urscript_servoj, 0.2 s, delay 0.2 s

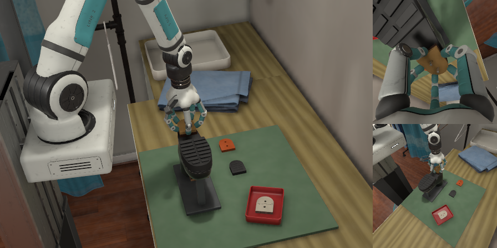R joints -44 35 125 0 20 -53, 354 290 1030, 0 0 -100, -13 99 0, 59, tips 0 -37 147, 31 -10 146, 22 30 146, -22 31 146, -32 -10 146. Torso joints 913. Base. Camera 346 -1036 1988, 1 81 -59, 99 -8 -9
servoj([-0.7754, 0.6084, 2.1783, 0.0044, 0.3531, -0.9295])
rq_move(159)
set_thumb([0.000, -0.037, 0.147])
set_index([0.031, -0.010, 0.146])
set_middle([0.022, 0.030, 0.146])
set_ring([-0.022, 0.031, 0.146])
set_little([-0.032, -0.010, 0.146])
set_torso([0.913])
set_base([0.000, 0.000, 0.0000])

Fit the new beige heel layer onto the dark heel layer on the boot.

servoj([-0.7744, 0.5994, 2.1833, 0.0115, 0.3557, -0.9368])
rq_move(153)
set_thumb([0.000, -0.039, 0.147])
set_index([0.033, -0.012, 0.147])
set_middle([0.022, 0.031, 0.146])
set_ring([-0.022, 0.032, 0.146])
set_little([-0.034, -0.010, 0.146])
